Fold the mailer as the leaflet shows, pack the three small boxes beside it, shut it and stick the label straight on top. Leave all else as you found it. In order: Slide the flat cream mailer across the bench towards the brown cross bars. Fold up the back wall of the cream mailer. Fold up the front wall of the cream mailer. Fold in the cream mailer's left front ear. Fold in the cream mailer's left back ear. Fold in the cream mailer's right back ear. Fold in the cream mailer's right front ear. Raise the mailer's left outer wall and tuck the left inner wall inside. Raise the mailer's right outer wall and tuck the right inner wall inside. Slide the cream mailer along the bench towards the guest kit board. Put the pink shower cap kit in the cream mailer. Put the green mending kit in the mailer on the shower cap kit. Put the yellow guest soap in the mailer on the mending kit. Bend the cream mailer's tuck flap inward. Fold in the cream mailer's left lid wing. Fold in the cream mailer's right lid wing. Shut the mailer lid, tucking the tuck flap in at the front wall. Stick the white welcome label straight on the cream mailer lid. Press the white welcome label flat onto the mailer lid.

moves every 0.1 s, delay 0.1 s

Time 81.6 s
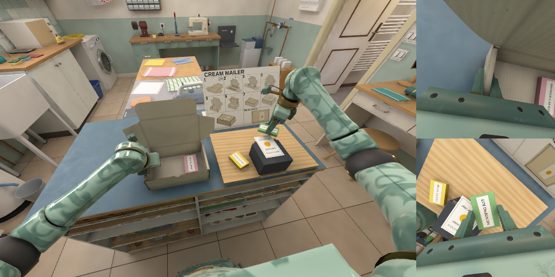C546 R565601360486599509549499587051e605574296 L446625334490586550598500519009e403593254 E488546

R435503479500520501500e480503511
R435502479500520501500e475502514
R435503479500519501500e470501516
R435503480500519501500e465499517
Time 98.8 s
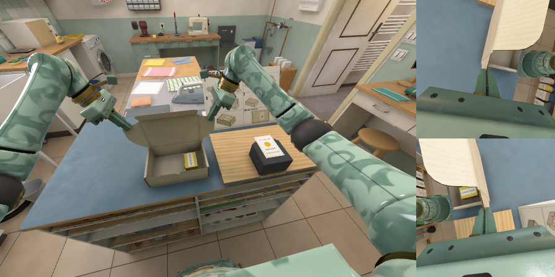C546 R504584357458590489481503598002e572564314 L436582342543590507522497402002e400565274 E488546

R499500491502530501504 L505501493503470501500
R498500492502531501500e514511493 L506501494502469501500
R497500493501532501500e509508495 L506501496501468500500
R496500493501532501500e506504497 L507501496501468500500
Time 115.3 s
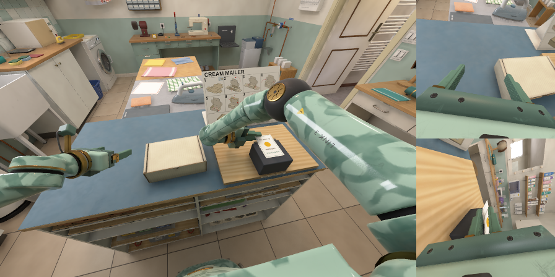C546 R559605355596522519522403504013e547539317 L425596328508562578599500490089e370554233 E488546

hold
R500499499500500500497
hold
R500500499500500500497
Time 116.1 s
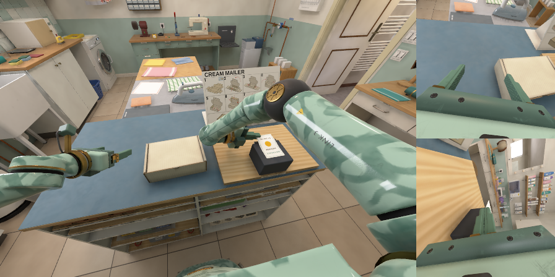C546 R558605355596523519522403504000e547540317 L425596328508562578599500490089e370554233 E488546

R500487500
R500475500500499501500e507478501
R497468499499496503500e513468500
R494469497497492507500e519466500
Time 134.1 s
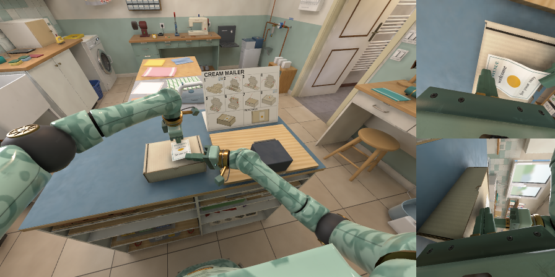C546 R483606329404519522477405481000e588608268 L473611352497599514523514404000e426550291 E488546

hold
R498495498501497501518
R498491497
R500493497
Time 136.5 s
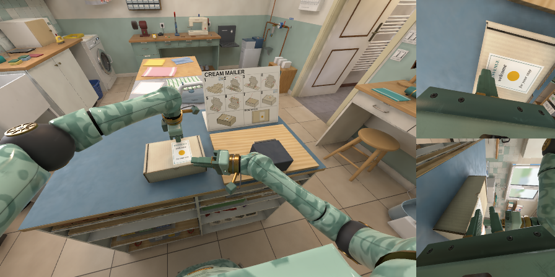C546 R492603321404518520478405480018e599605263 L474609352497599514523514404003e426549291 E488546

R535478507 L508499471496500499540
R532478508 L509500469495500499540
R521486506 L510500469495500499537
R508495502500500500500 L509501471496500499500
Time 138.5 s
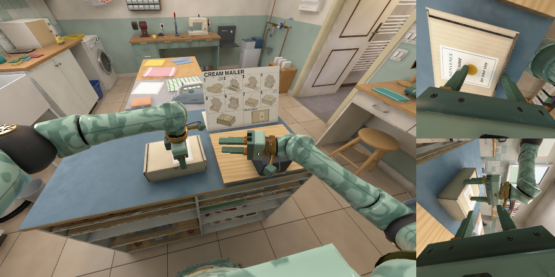C546 R515585326404518520478405480049e617590264 L480612330498600507523507403062e419548290 E488546

L502504488501500501482
R500498500 L502504488502500501500
L502504489503500501479
L502504489506500501500
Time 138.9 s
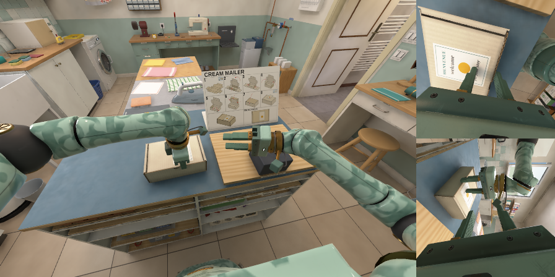C546 R517582326404518520478405480049e620588265 L481613326497599512523512404029e418548289 E488546

L502503491508500502500
L501495493
L501487498500500501540
L504485512495500499540
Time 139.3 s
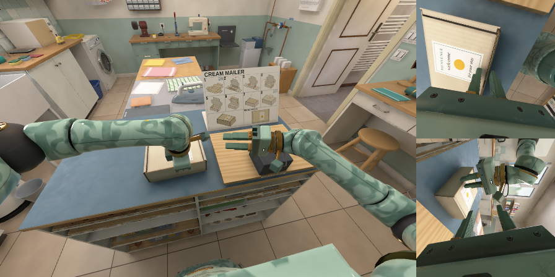C546 R517582326404518520478405480049e620588265 L482611323495598521523521405019e416547289 E488546

L509491522490500497540
L510496526488500497540
L509499524490500497539
L505508514
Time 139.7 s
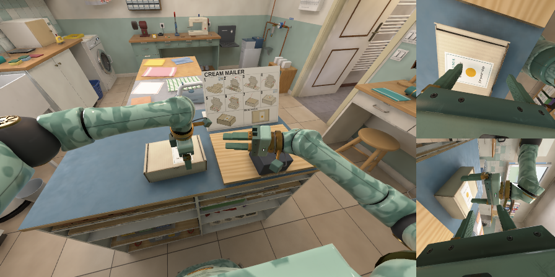C546 R517582326404518520478405480049e620587265 L485608332498600507524508403109e422545291 E488546

L502516504
L500515500500500500500
L500508499500500500477
L501504495
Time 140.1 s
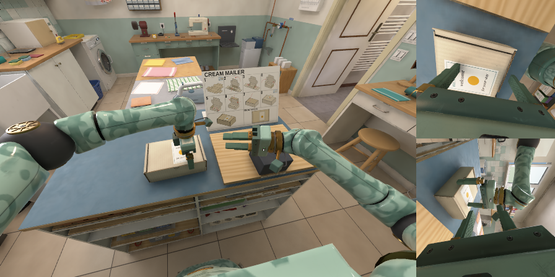C546 R517582326404518520478405480049e620588265 L486612335499600505524505403110e427549292 E488546

L502504489501501500464
L503504486501501500500
L502504486501500501478
L503504485502499501500
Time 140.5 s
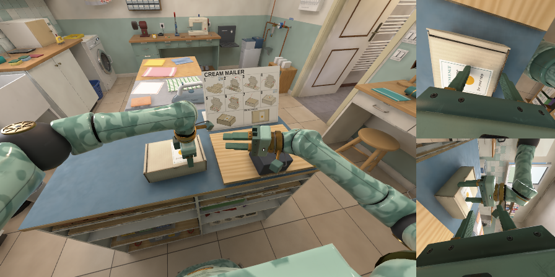C546 R517582326404518520478405480049e620588265 L487612331498600508523508403053e425548291 E488546

L503504486503500501474
L503504487506500501500
L502503489509500502500
L502495491506500502500
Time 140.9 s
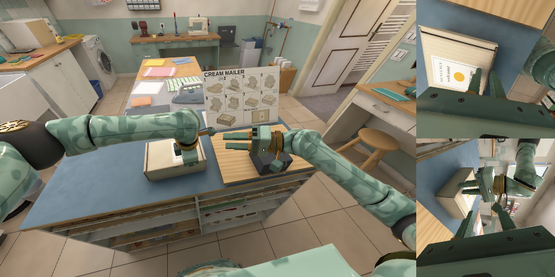C546 R517582326404518520478405480049e620588265 L488613326496598517523517404019e423547291 E488546

L498486496501500501540
L483486506495500499540
L468492512490500497540
L462497515488500497540
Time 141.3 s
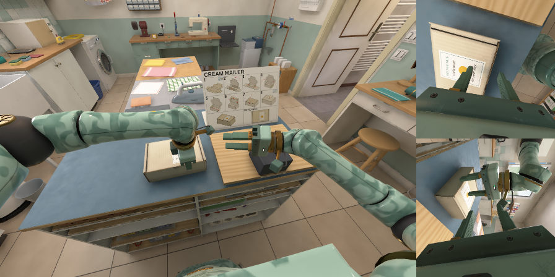C546 R517582326404518520478405480049e619588265 L484608327496599516523517404061e421544290 E488546

L466499513490500497540
L480507508494500499516
L493515502
L499514500
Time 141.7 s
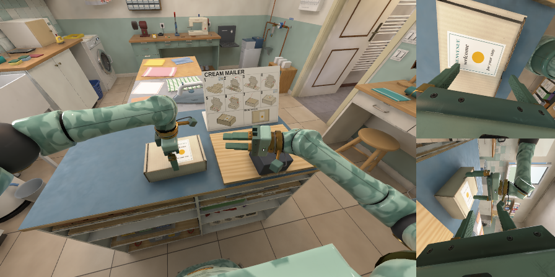C546 R517582326404518520478405480049e620588265 L473610331499600504523504403110e414546288 E488546

L500508499501500500477
L501504495
L503504489500500500476
L504504486501500501500
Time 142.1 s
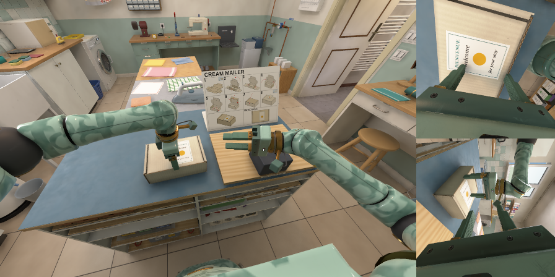C546 R517582326404518520478405480049e620588265 L473612330499600505523505403073e414548287 E488546

L503505486502500501479
L503504485503500501500
L503505486504500501474
L503504487507500502500
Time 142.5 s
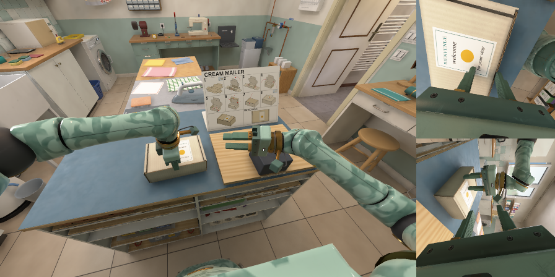C546 R517582326404518520478405480049e620588265 L474612325498599510523510403032e412547287 E488546

L502505490510500503500
L502504492507500502500
hold
hold
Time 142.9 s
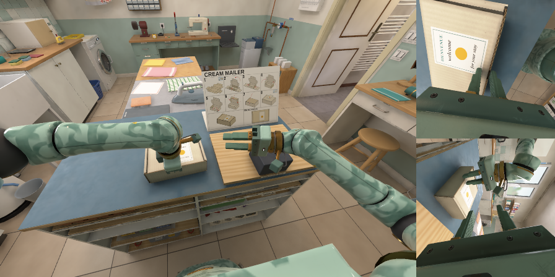C546 R517582326404518520478405480049e620588265 L475613322495598521523522405019e410547286 E488546

R500500500
L500501497499500500514
L500490496
L498477496499500499507
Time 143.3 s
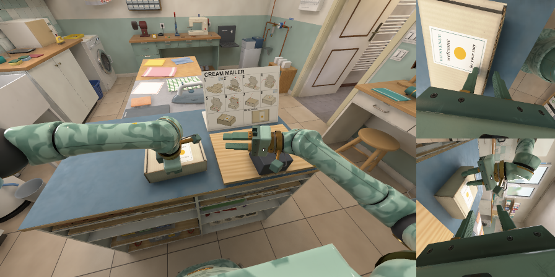C546 R517582326404518520478405480049e620588265 L475613321495598520523521405033e410546286 E488546

L482472495498501496500
L463476494497501493500
L449479494496501490500
L446480494495501489500
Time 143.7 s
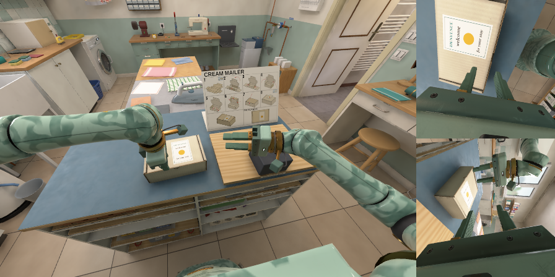C546 R517582326404518520478405480049e620588265 L465602319502598518523517404040e401541281 E488546

L446480493494501490500
L446480493494501490500
L445480493495501489500
L449482494495501490500
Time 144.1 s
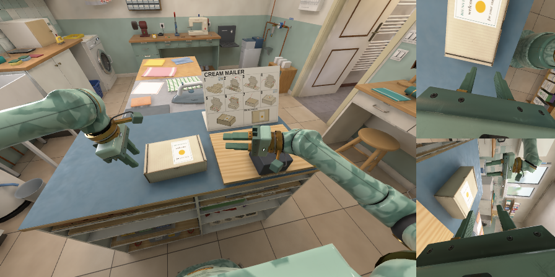C546 R517582326404518520478405480049e620588265 L443594317518598510524505403040e382541263 E488546

L468489496497500494500
L489496498499500498500
hold
L501500500
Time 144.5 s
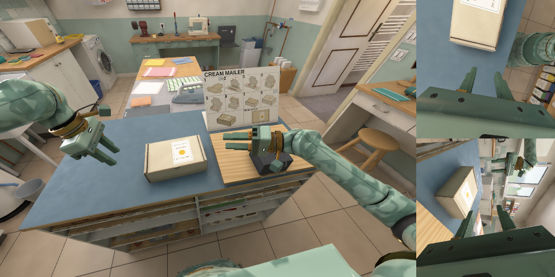C546 R517582326404518520478405480049e620588265 L431590316525596506523500403040e376540252 E488546

hold
hold
L500500500
hold
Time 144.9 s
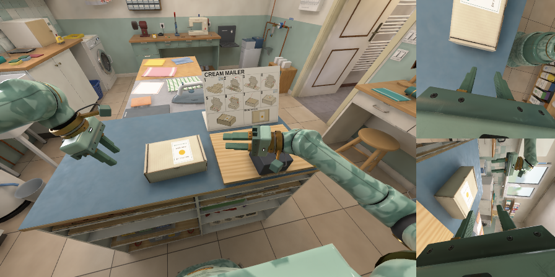C546 R517582326404518520478405480049e620588265 L432590316525597506523500403040e376540253 E488546

hold
L500500500
hold
hold
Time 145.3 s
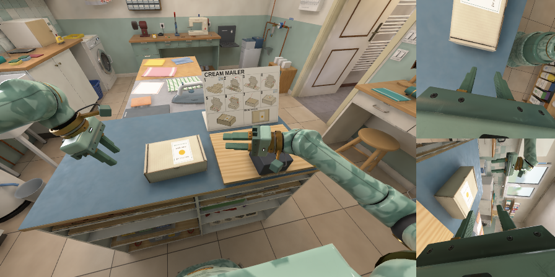C546 R517582326404518520478405480049e620588265 L431590316525597506523500403040e376540253 E488546

hold
hold
hold
hold
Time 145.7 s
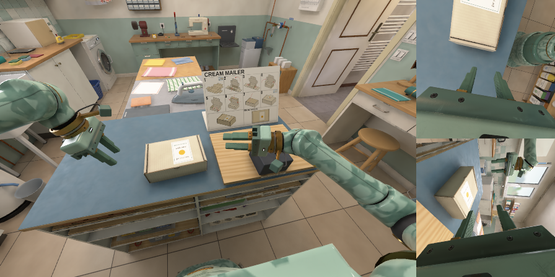C546 R517582326404518520478405480049e620588265 L431590316525597506523500403040e376540253 E488546

done
